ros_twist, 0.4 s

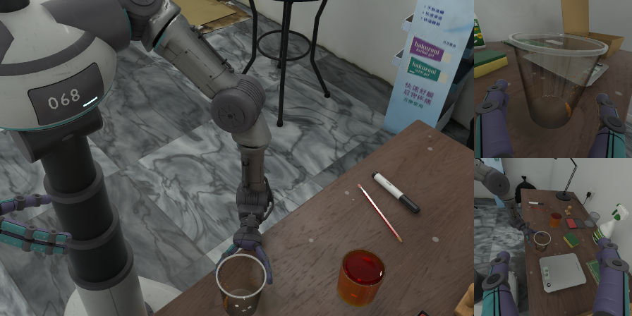R 315 -129 406, 29 84 -46, 95 -19 25, 83, tips 0 -50 96, 8 49 97, -8 49 97. L 353 139 54, 65 -74 -14, -75 -66 0, 83, tips 0 50 96, 8 -49 97, -8 -50 97. Camera 722 -207 864, -53 47 -71, 66 75 0

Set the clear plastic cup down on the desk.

right_twist: {linear: {x: 0.000, y: 0.000, z: 0.000}, angular: {x: 0.00, y: 0.00, z: 0.00}}
right_gripper: {position: 0.083}
right_thumb: {thumb_x: 0.000, thumb_y: 0.000, thumb_z: 0.000}
right_index: {index_x: 0.000, index_y: 0.000, index_z: 0.000}
right_middle: {middle_x: 0.000, middle_y: 0.000, middle_z: 0.000}
left_twist: {linear: {x: -0.098, y: 0.111, z: 0.077}, angular: {x: 0.00, y: 0.00, z: 0.00}}
left_gripper: {position: 0.083}
left_thumb: {thumb_x: 0.000, thumb_y: 0.000, thumb_z: 0.000}
left_index: {index_x: 0.000, index_y: 0.000, index_z: 0.000}
left_middle: {middle_x: 0.000, middle_y: 0.000, middle_z: 0.000}
